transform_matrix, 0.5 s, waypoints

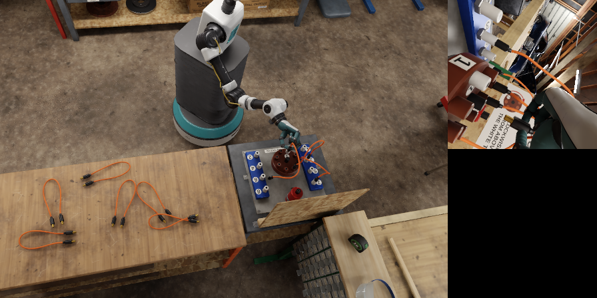R 723 -468 1046, 44 -88 -18, 90 44 4, 2, tips 18 35 105, 19 59 107, 7 45 62, -10 43 56, -22 42 51. Base. Camera 737 -1282 2387, -18 42 -89, 83 55 10
matrix: -0.042 0.898 0.439 0.723 0.180 0.439 -0.880 -0.468 -0.983 0.042 -0.181 1.046; gripper: 0.002; thumb: 0.018 0.035 0.105; index: 0.019 0.059 0.107; middle: 0.007 0.045 0.062; ring: -0.010 0.043 0.056; little: -0.022 0.042 0.051
base: 0.000 0.000 0.000

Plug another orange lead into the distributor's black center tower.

matrix: -0.030 0.908 0.417 0.743 0.207 0.414 -0.887 -0.478 -0.978 0.060 -0.200 1.016; gripper: 0.000; thumb: 0.021 0.060 0.090; index: 0.027 0.028 0.076
